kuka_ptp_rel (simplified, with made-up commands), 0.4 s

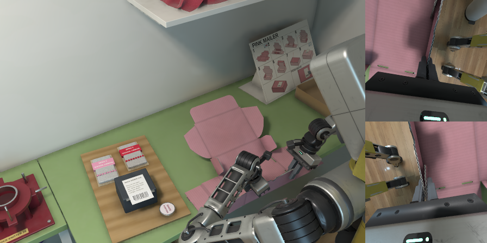R joints 78 56 -103 124 -106 53 -20, 353 -128 46, 8 36 -93, 100 -3 8, 8. L joints 41 31 -60 117 -123 85 -22, 355 28 48, 6 -37 -93, -100 2 -7, 3. Torso joints 407. Base. Camera -254 689 1060, 67 -40 -63, -52 -85 -2

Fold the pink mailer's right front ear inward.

R: PTP_REL {A1 0.07, A2 -0.11, A3 0.10, A4 -0.15, A5 0.19, A6 0.08, A7 -0.10}
R: GRIP(0.0)
L: PTP_REL {A1 0.09, A2 -0.03, A3 -0.02, A4 -0.10, A5 0.19, A6 0.12, A7 -0.16}
L: GRIP(0.0)
